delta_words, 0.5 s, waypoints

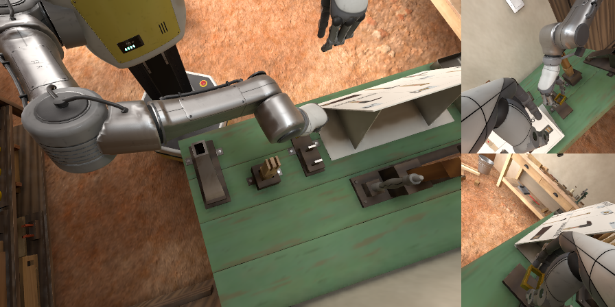R 175 608 244, 5 100 -2, 87 -3 50, 36, tips 14 24 134, 25 76 135, 7 76 135, -11 44 65. L 199 439 399, 0 100 1, -15 -1 99, 11, tips 15 -31 134, 17 -70 135, 7 -47 81, -11 -43 72. Base. Camera 692, -4 96 27, 100 4 0

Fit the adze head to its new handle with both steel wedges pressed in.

R left 37 up 104 near 38 cw 7 close 15t501520495i499491498m500490497r499503496 L open 1t500500500i500500500m500500500r500500500 B500500500
